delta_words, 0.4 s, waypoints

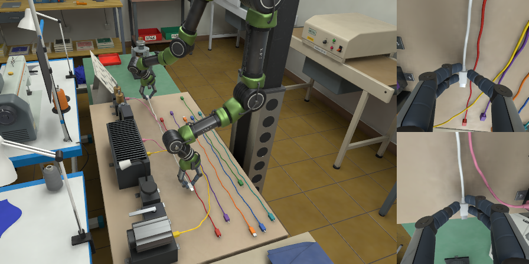R -278 928 1676, -5 100 7, -94 -3 -35, 9, tips 0 -12 145, 12 11 146, -12 15 147. L -3 930 932, 0 100 -9, 94 3 35, 9, tips 0 15 145, 12 -9 147, -12 -13 146. Base. Camera 1768, 2 58 82, 100 -4 0

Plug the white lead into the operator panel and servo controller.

R up 3 tipaway 0 close 9t500511495i500492497m500490497 L left 1 up 4 tipaway 0 close 9t500490496i500509496m500508497 B500500500
